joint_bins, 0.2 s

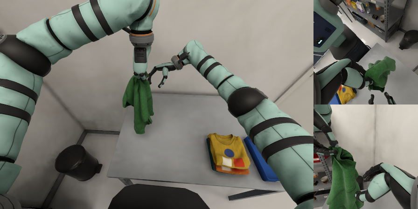R joints 80 18 -43 41 146 -100 17, 524 49 351, -65 34 -68, 46 89 0, 40, tips 13 15 104, 18 66 105, 4 67 105. L joints 98 43 -60 91 157 -136 -54, 458 88 437, 56 3 -83, 83 4 56, 0, tips 16 -34 105, 16 -47 105, 3 -37 104. Torso joints 341. Base. Camera 97 6 671, 68 6 -73, 8 -100 0

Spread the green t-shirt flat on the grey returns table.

131 121 126 123 127 121 121 132 128 122 128 128 132 128 128 129 128 128 128 128 128 128 128 128 0 128 128 128 128 128 128 128 128 128 128 128 128 128
